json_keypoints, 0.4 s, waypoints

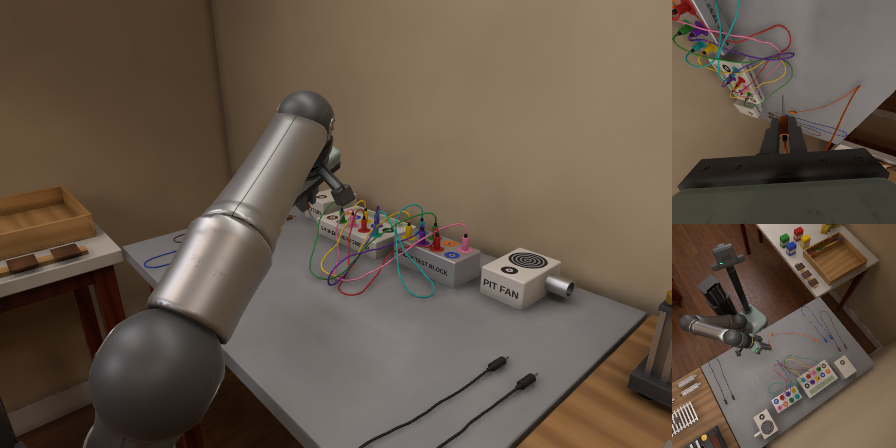R 410 -44 209, 51 46 -73, -86 28 -43, 12. Base. Camera -184 -533 469, 76 54 -37, 57 -82 -3
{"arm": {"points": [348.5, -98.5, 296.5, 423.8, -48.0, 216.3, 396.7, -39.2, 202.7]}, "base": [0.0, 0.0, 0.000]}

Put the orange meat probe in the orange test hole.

{"arm": {"points": [441.3, -161.8, 314.1, 512.4, -123.4, 224.8, 499.3, -107.8, 223.4]}, "base": [0.1, 0.5, 0.000]}
